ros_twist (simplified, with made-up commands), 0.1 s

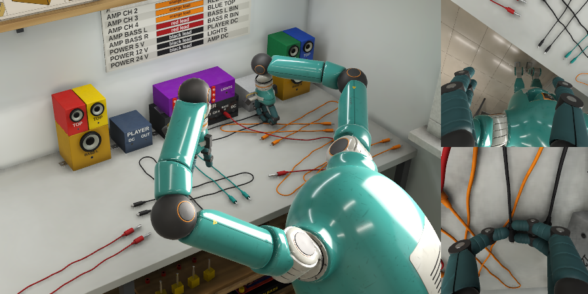R 463 -543 3, -9 -14 -99, 83 -56 0, 5, tips 0 -17 129, 12 4 131, -12 6 131. L 372 167 258, 0 0 -100, 0 -100 0, 126, tips 0 75 145, 12 -74 147, -12 -74 147. Base. Camera -244 1319 1231, 36 -75 -56, -90 -44 2

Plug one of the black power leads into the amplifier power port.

right_twist: {linear: {x: 0.000, y: 0.000, z: 0.000}, angular: {x: 0.00, y: 0.00, z: 0.00}}
right_gripper: {position: 0.000}
right_thumb: {thumb_x: 0.000, thumb_y: 0.000, thumb_z: 0.000}
right_index: {index_x: 0.000, index_y: 0.000, index_z: 0.000}
right_middle: {middle_x: 0.000, middle_y: 0.000, middle_z: 0.000}
left_twist: {linear: {x: 0.000, y: 0.000, z: 0.000}, angular: {x: 0.00, y: 0.00, z: 0.00}}
left_gripper: {position: 0.126}
left_thumb: {thumb_x: 0.000, thumb_y: 0.000, thumb_z: 0.000}
left_index: {index_x: 0.000, index_y: 0.000, index_z: 0.000}
left_middle: {middle_x: 0.000, middle_y: 0.000, middle_z: 0.000}
cmd_vel: {linear: {x: 0.000, y: 0.000}, angular: {z: 0.00}}
